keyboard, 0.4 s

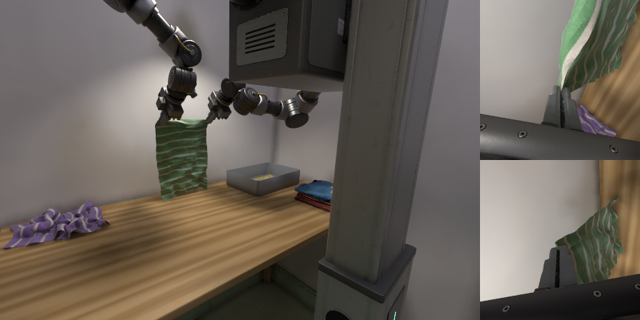R -133 45 1049, -51 64 57, 43 77 -48, 2. L -292 45 905, -51 64 57, 43 77 -48, 2. Base. Camera 391, 0 21 98, 100 -2 0

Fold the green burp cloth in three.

R> d28 f42 s31 k4 l4 x2 L> d27 f43 s30 k5 l4 x2
